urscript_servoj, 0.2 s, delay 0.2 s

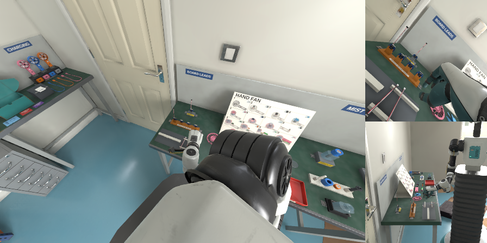R joints -34 7 110 -62 -62 87, 249 -394 879, 17 -44 -88, 48 -75 47, 4, tips 15 32 125, 16 59 126, 6 43 74, -10 40 66, -21 39 59. Torso joints 444. Base. Head -48 52. Camera 39 -59 1540, 41 -46 -79, -74 -67 0
servoj([-0.5906, 0.1290, 1.9284, -1.0905, -1.0771, 1.5225])
rq_move(245)
set_thumb([0.015, 0.032, 0.125])
set_index([0.016, 0.059, 0.126])
set_middle([0.006, 0.043, 0.074])
set_ring([-0.010, 0.040, 0.066])
set_little([-0.021, 0.039, 0.059])
set_torso([0.444])
set_base([0.000, 0.000, 0.0000])
set_head([-0.8376, 0.9076])

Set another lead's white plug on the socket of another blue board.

servoj([-0.6491, 0.1700, 1.8975, -1.2035, -0.9253, 1.4092])
rq_move(248)
set_thumb([0.015, 0.034, 0.124])
set_middle([0.006, 0.043, 0.075])
